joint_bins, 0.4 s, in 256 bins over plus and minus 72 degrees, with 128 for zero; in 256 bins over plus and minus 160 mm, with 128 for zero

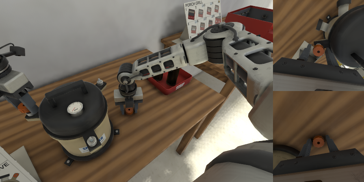R joints 84 39 -113 93 -97 64 -103, 450 -188 16, 0 0 -100, -35 -94 0, 48. L joints 100 31 -100 90 99 -85 12, 482 126 200, 0 0 -100, -72 -70 0, 48. Torso joints 372. Base. Camera 111 -39 508, 62 -34 -70, -48 -88 0

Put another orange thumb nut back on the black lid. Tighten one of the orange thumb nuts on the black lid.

128 128 128 128 128 128 128 110 130 128 125 128 130 130 218 111 127 128 128 128
